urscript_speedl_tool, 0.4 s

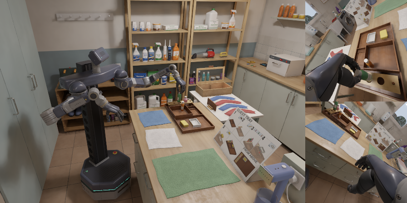R -256 723 1172, 0 100 0, 99 0 17, 68, tips 15 6 124, 21 88 126, 4 88 125, -12 89 122, -28 91 109. L 265 755 1724, -1 100 -1, -76 0 66, 13, tips 15 -31 124, 24 -60 125, 6 -58 125, -10 -42 56, -22 -41 51. Base. Camera 927, 0 45 90, 100 -1 0

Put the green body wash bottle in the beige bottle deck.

speedl(in_tool([0.000, 0.000, 0.000, 0.00, 0.00, 0.00]), a=5) # right
rq_move(76) # right
set_thumb([0.000, 0.000, 0.000]) # right
set_index([0.000, 0.000, 0.000]) # right
set_middle([0.000, 0.000, 0.000]) # right
set_ring([0.000, 0.000, 0.000]) # right
set_little([0.000, 0.000, 0.000]) # right
speedl(in_tool([-0.014, 0.004, 0.007, 0.00, 0.00, 0.00]), a=5) # left
rq_move(255) # left
set_thumb([0.000, 0.000, 0.000]) # left
set_index([0.000, 0.000, 0.000]) # left
set_middle([0.000, 0.000, 0.000]) # left
set_ring([0.000, 0.000, 0.000]) # left
set_little([0.000, 0.000, 0.000]) # left
set_base([0.000, 0.000, 0.000])
